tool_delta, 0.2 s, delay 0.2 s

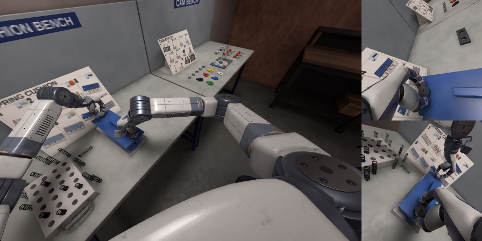R -234 477 321, 0 100 -1, -91 0 42, 24, tips 15 28 124, 24 66 125, 6 67 125, -10 40 58, -21 40 53. L -437 475 457, -1 100 -1, -9 -1 -100, 24, tips 16 -27 124, 24 -65 126, 6 -66 125, -10 -41 58, -21 -39 53. Base. Camera 587, 0 76 65, 100 0 0

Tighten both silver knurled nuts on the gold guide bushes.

R500500499500500581485t502514496i498491498m500492498r499502498l500501499 L500499499501500581485t500485496i499509498m500508498r500499498l500498498 B500500500
